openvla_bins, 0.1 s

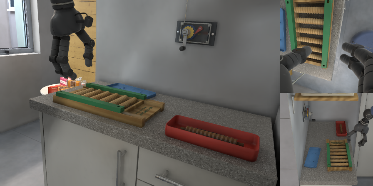R -194 -84 682, 9 86 51, -46 49 -74, 69, tips 0 -46 176, 15 45 178, -15 45 178. Base. Camera 291, 7 -96 -29

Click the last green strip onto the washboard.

128 127 128 128 128 128 116 128 128 128 128 128 128 128 128 128 128 128 128
